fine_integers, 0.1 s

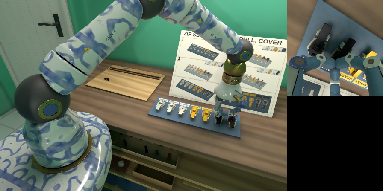R 444 -403 31, 1 0 -100, 0 100 0, 0, tips 0 -7 133, 7 4 133, -7 4 133. Base. Camera -166 -344 496, 76 33 -57, 39 -92 -2
44375,-40263,3117,-2,31361,3,0,0,-745,13290,707,401,13271,-714,395,13269,0,0,0

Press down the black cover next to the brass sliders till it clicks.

44373,-40260,2199,-8,31371,12,0,0,-421,13124,297,138,13084,-325,216,13045,-1,1,0
